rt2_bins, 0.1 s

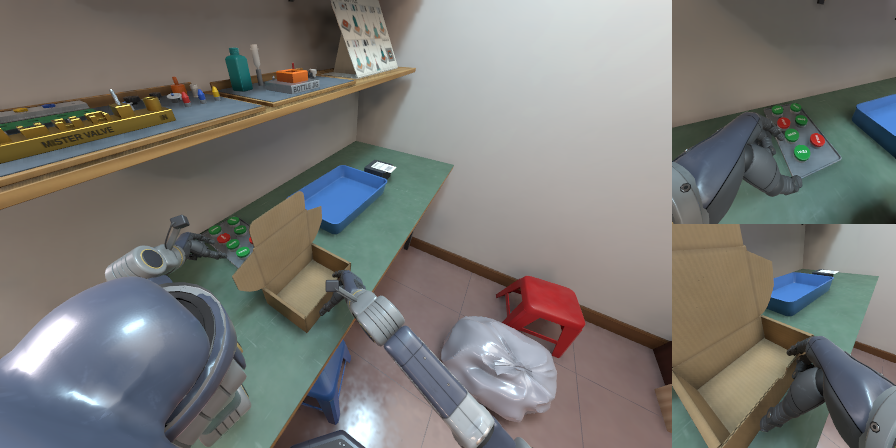R 403 249 65, -13 61 -78, 96 27 5, 72, tips 15 -12 123, 15 105 124, 7 43 75, -10 40 66, -22 39 60. L 313 585 140, 65 -15 -74, -23 -97 0, 41, tips 15 -8 125, 15 -85 125, 6 -44 74, -10 -40 66, -21 -39 60. Base. Head 31 40. Camera 105 46 626, 65 40 -65, 52 -85 0

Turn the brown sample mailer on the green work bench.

0 129 129 128 128 127 118 64 128 128 128 128 128 128 128 128 128 128 128 128 128 128 128 128 128 128 128 128 128 147 128 128 128 128 128 128 128 128 128 128 128 128 128 128 128 128 128 128 128 128
